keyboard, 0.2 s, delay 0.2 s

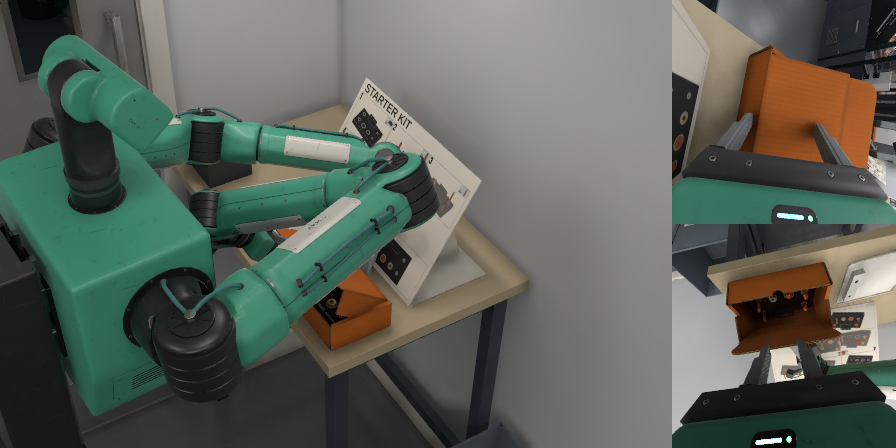R -92 1245 1382, 61 70 36, -50 0 86, 40. L 25 1341 1457, -32 66 -68, -62 -69 -37, 90. Base. Camera 1436, 0 65 76, 100 0 0

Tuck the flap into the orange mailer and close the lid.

R> d2 f2 w2 L> x1
